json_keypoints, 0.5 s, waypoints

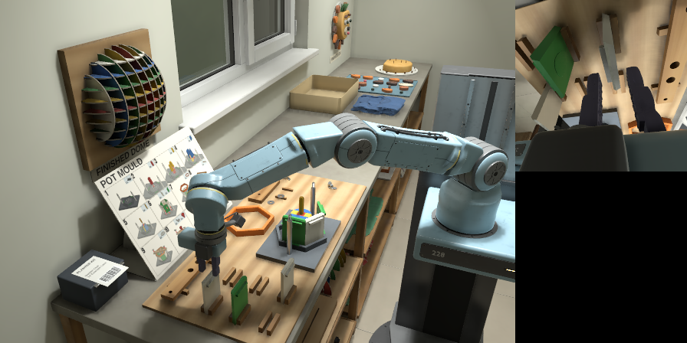R 548 -507 126, 0 0 -100, -1 -100 0, 25. Base. Camera 1232 -65 784, -80 -38 -45, -42 91 -2
{"arm": {"points": [547.3, -506.5, 246.0, 547.9, -484.1, 126.0, 547.3, -529.1, 126.0]}, "base": [0.0, 0.0, 0.000]}

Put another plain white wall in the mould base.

{"arm": {"points": [546.2, -509.6, 216.3, 546.7, -487.2, 96.3, 546.1, -532.1, 96.3]}, "base": [-0.1, 0.0, 0.000]}
